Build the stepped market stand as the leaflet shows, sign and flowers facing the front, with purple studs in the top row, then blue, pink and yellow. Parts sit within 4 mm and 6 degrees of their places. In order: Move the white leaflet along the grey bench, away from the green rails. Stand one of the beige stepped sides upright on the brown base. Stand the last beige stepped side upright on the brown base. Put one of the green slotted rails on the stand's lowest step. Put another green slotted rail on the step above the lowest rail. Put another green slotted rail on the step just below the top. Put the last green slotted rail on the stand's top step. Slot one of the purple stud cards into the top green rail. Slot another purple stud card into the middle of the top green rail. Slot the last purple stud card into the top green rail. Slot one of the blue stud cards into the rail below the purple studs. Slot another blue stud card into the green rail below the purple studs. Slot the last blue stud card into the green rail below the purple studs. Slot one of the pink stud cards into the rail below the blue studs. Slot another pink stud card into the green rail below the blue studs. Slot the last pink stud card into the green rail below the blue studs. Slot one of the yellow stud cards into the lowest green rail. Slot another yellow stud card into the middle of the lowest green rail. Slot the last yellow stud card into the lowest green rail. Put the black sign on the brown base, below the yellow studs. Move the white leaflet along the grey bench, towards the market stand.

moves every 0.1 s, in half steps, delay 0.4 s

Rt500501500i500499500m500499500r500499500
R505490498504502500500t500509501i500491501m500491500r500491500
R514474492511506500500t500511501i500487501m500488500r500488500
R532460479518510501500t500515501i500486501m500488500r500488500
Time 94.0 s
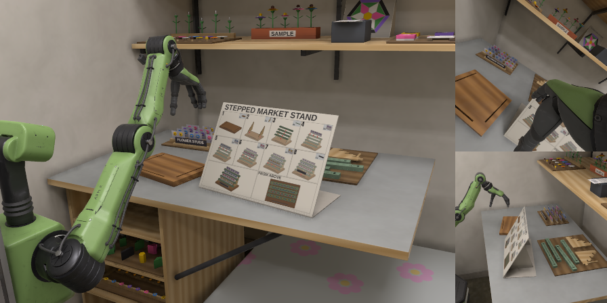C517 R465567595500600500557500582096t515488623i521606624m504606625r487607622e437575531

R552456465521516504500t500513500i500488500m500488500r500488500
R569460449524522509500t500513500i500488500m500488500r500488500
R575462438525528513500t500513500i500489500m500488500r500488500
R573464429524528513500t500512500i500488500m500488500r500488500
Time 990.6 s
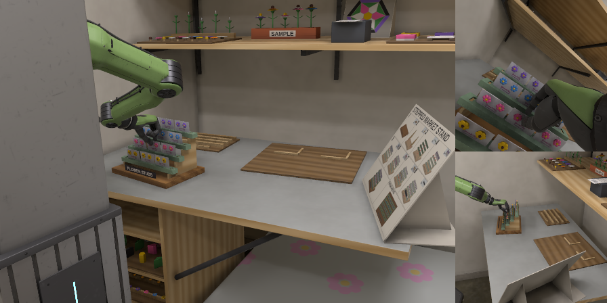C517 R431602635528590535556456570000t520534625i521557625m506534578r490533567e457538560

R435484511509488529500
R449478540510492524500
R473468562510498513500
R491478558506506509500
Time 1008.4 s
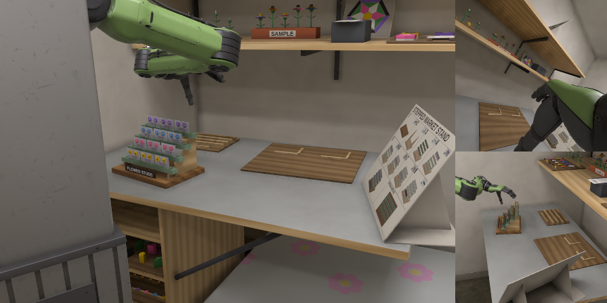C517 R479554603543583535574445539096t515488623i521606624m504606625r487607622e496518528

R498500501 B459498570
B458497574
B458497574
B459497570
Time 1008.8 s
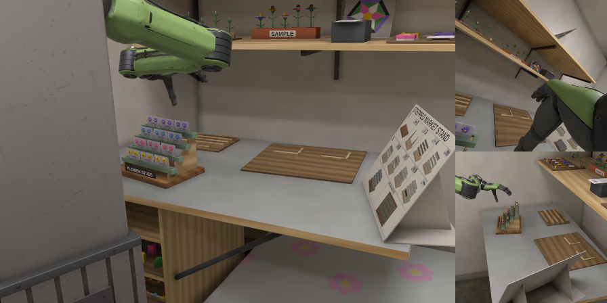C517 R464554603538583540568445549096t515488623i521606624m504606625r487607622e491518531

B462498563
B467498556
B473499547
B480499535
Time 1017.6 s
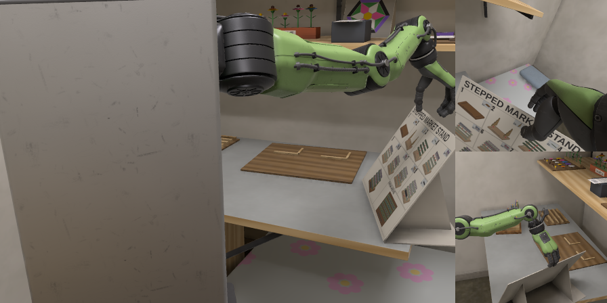C517 R635561544489597519599514490040t515520625i521574625m504574625r488574622e570526481

hold
hold
hold
hold
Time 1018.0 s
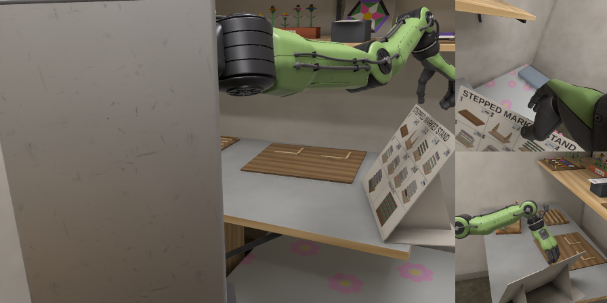C517 R636556544490596524598514485040t515520625i521574625m504574625r488574622e570525480

R498502499
R498514499e500514500
R498526499e500528500
R500530500e500532500
R500518500e500518500
hold
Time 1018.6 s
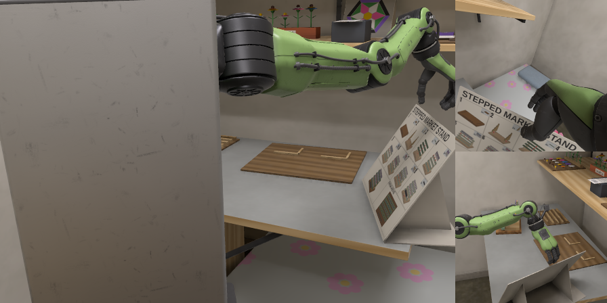C517 R636557544490597524598514485040t515520625i521574625m504574625r488574622e570525480

hold
hold
R500502500
hold
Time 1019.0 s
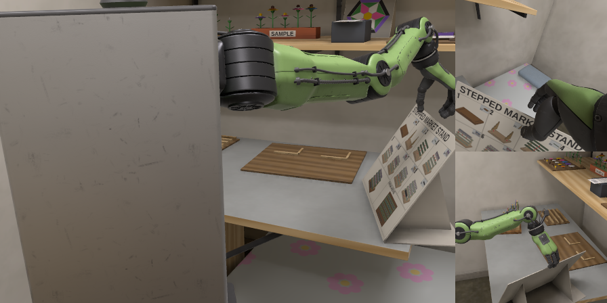C517 R636562544489596524598514485040t515520625i521574625m504574625r488574622e570530480

R500498500
R498488499e500490500
R498480499e500482500
R500484500e500482500
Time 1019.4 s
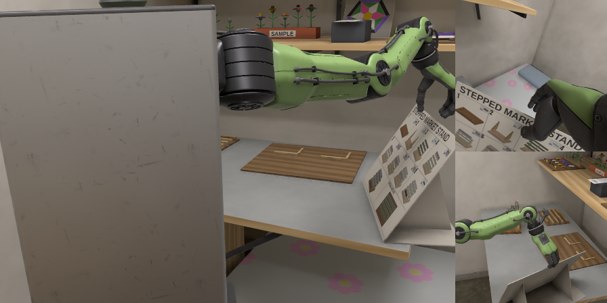C517 R636562544490596524598514485040t515520625i521574625m504574625r488574622e570530480

hold
hold
R498502499
R498500499
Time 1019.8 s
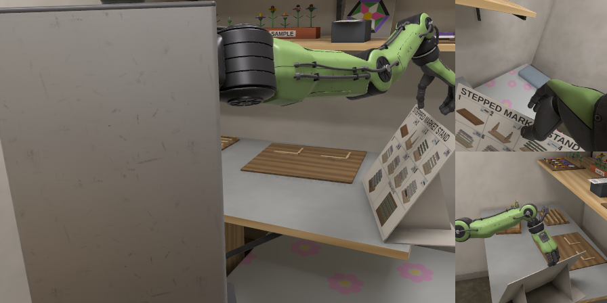C517 R636559544490596524598514485040t515520625i521574625m504574625r488574622e570529480

hold
R500504500500500500500
R500514500498500499500
R500522500497498501500
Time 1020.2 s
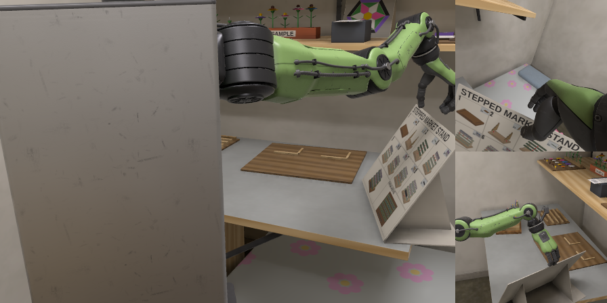C517 R636559544490597524598514485040t515520625i521574625m504574625r488574622e570528480

R500524500497498501500
R500516500
R498508499498500499500
hold
hold
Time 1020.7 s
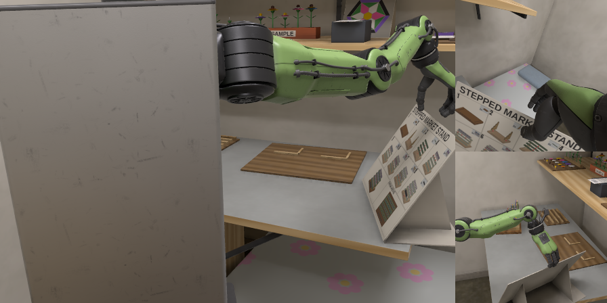C517 R636562544489597523598514485040t515520625i521574625m504574625r488574622e570528480

R500498500
hold
hold
R500498500
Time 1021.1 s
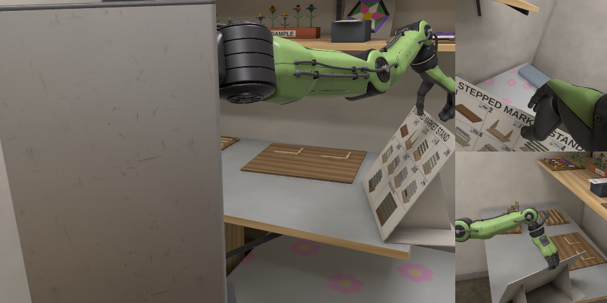C517 R636564544489597522598514486040t515520625i521574625m504574625r488574622e570529480

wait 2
R500500500
R500510500e500508500
R500524500e500522500
R500536500e500532500
R500534500e500534500
R499522502e500528500
Re500512500
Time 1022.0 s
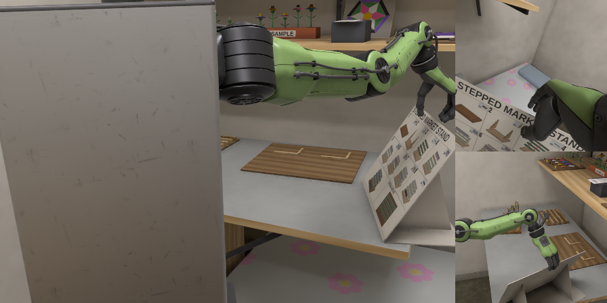C517 R636566544489597522598514486040t515520625i521574625m504574625r488574622e570529480

hold
hold
hold
hold
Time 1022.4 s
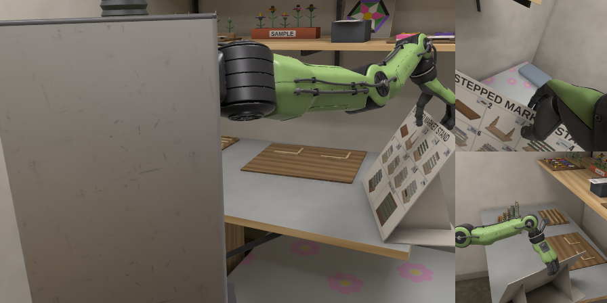C517 R636572544489597522598514486040t515520625i521574625m504574625r488574622e570536480

Rt500506500i500496500m500495500r500495500
hold
Ri500496500m500495500r500495500
Rt500505500i500496500m500495500r500495500
R500500500t500504500i500496500m500495500r500495500
Rt500504500i500496500m500495500r500495500
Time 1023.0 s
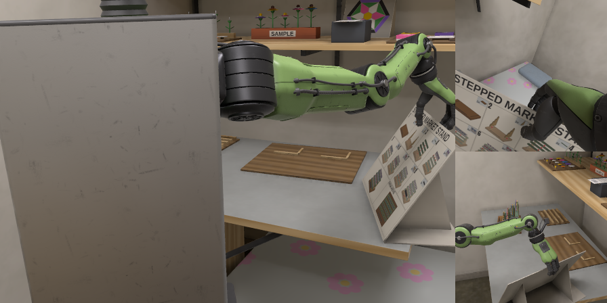C517 R636572544489597522598514486038t515520625i521574625m504573625r488574622e570536480

Rt500505500i500496500m500495500r500495500
Ri500496500m500495500r500495500
Rt500504500i500496500m500495500r500495500
Rt500505500i500496500m500495500r500495500
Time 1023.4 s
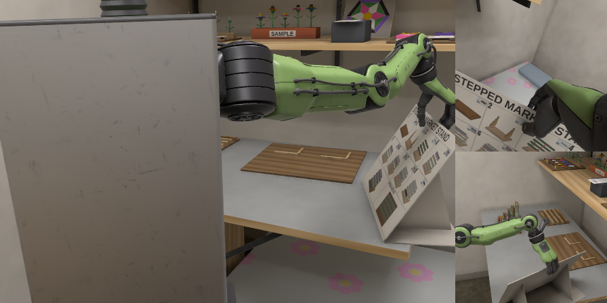C517 R636572544489597522598514486025t515527625i521568625m504566625r488567622e570536480

Rt499505500i500496500m500495500r500495500
Rt499505500i500496500m500495500r500494500
Rt500505500i500496500m500495500r500494500
Rt500505500i500495500m500495500r500495500
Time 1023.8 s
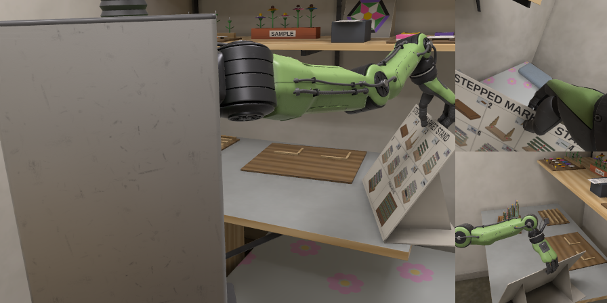C517 R636572544489597522598514486015t516532625i521563625m504560625r488561622e570536480

Rt500505500i500495500m500500499r500499499
Rt500500499i500495500
R498500499500500500500t500502499i500497500m500498499r500498499
Rt501516494i499493497m500493498
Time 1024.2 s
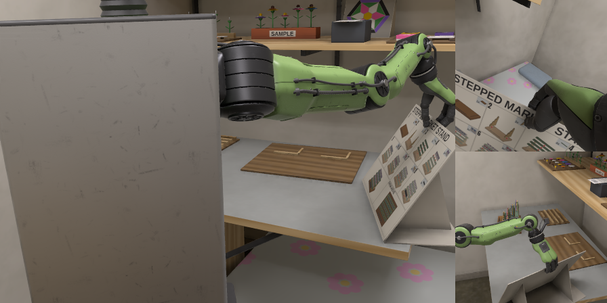C517 R636572544489597522598514486004t515538625i521558625m504555626r487554622e570536480

Rt503530487i499486493m500490496r501496498
Rt506540478i498479489m501488494r501494497
Rm501488493r501493497
R500498500t505537479m501487493r501494497
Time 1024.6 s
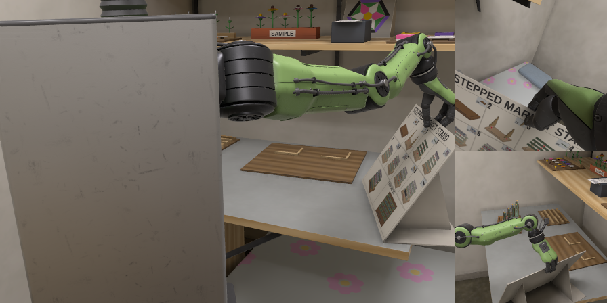C517 R636572544489597522598514486002t515538625i521555626m504555625r487554622e570536480

hold
Rr501494497
hold
R498494499
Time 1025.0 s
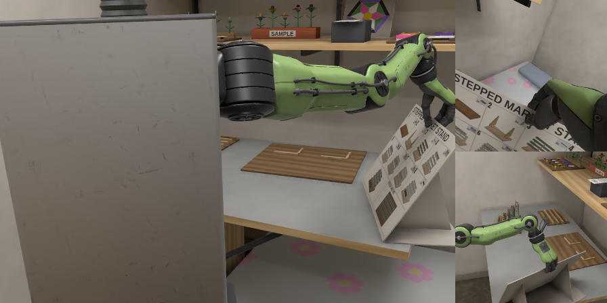C517 R636572544489597522598514486000t516542624i522554625m505553626r487553622e570536480

R498484499e500490500
R500468500e500472500
R499454497e500458500
R499444497e501452498
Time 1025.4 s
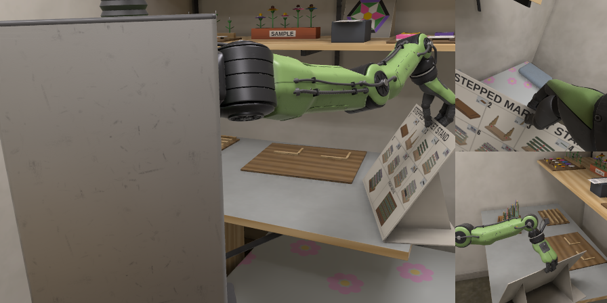C517 R636572544489597522598514486000t516542624i523554625m507553625r487553621e570536481

R499442497r501497499e503452499
R498444499e500452500
R498450499e500454500
R500458500e500456500
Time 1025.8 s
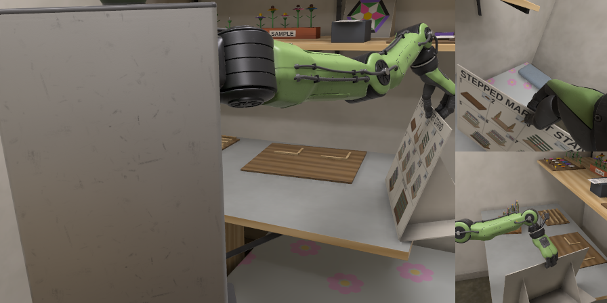C517 R636564544489597522598514486000t516541624i523554625m507552625r488551621e570530480

R500470500e499460502
R498484499
R498496499m498487493
hold
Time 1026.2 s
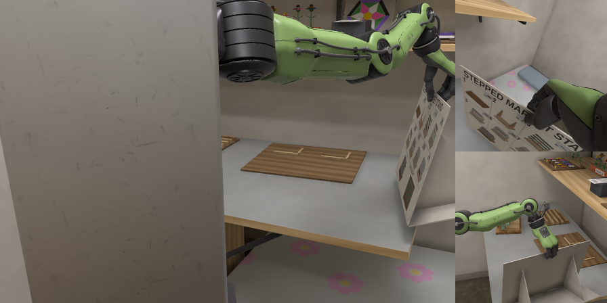C517 R636553544489597522598514486000t517541624i523554625m507552625r488551621e570520480

hold
hold
E502500
E516500
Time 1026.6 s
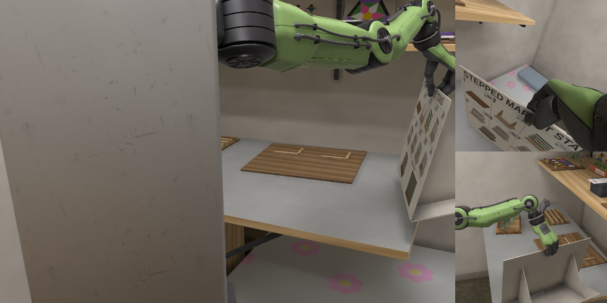C517 R636551544489597522598514486000t517541624i523554625m507552625r488551621e570515480

E543500
E577500
E608500
E630500
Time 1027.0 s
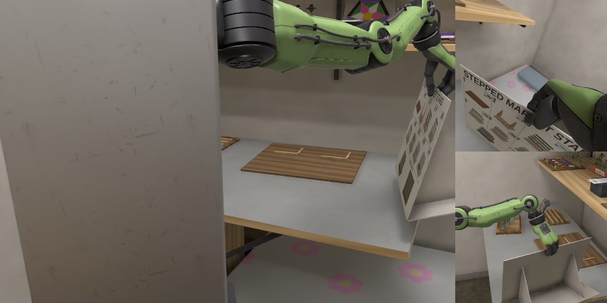C517 R636551544489597522598514486000t517541624i523554625m506552625r488550621e570515480

E640500
Ri497479489m499487492r500499500 E638500
E622500
E595500
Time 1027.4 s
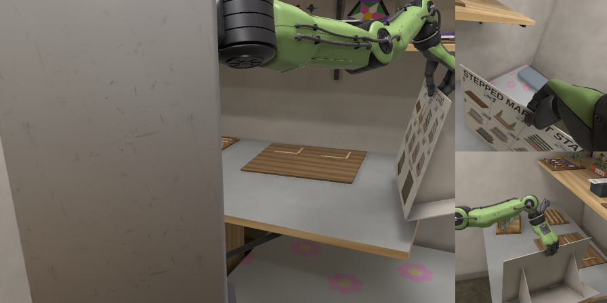C517 R636551544489597522598514486000t517541624i523554625m506552625r488550621e570515480

Rm502489494r500498499 E560500
hold
hold
hold
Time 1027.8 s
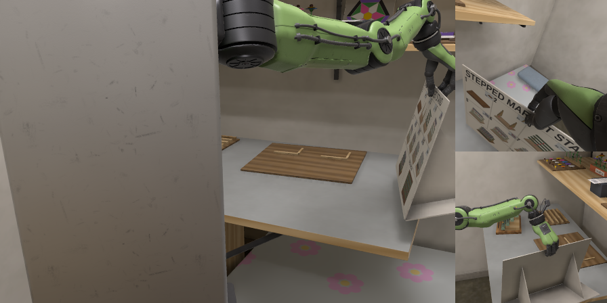C517 R636551544489597522598514486000t515541624i520554625m502551624r488550621e570515480

hold
hold
Rt504537479m504489494r500500501
hold
